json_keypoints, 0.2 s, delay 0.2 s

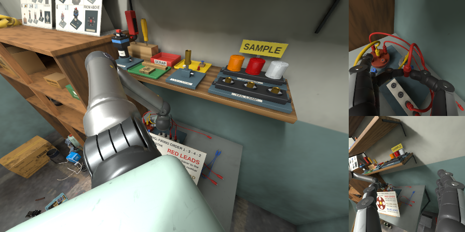R 408 -221 576, 51 86 -7, 80 -50 -34, 126, tips 0 -75 145, 23 74 147, 0 74 147, -23 74 147. L 313 649 217, 27 74 -62, 96 -22 16, 8, tips 0 14 128, 23 -79 145, 0 -12 132, -23 -80 144. Base. Head 61 43. Camera 93 73 811, 35 64 -68, 88 -48 0
{"right": {"points": [347.3, -324.1, 584.2, 349.8, -184.6, 600.5, 466.3, -257.4, 550.7], "thumb": [0.0, -75.3, 145.1], "index": [23.0, 73.6, 146.7], "middle": [0.0, 73.6, 146.7], "ring": [-23.0, 73.6, 146.7]}, "left": {"points": [280.5, 560.1, 290.9, 326.9, 645.4, 219.0, 299.5, 651.7, 214.3], "thumb": [0.0, 13.8, 128.2], "index": [23.0, -79.3, 145.0], "middle": [0.0, -12.3, 131.5], "ring": [-23.0, -79.7, 144.5]}, "base": [0.0, 0.0, 0.000], "head": [1.067, 0.752]}

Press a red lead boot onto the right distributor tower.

{"right": {"points": [347.1, -324.2, 583.9, 349.6, -184.7, 600.5, 466.2, -257.4, 550.7]}, "left": {"points": [267.2, 609.1, 254.3, 283.3, 704.7, 182.9, 263.3, 705.9, 182.8], "thumb": [0.0, -1.6, 117.7], "index": [23.0, -79.9, 144.6], "middle": [0.0, 15.1, 110.9], "ring": [-23.0, -77.8, 145.5]}, "head": [1.065, 0.751]}
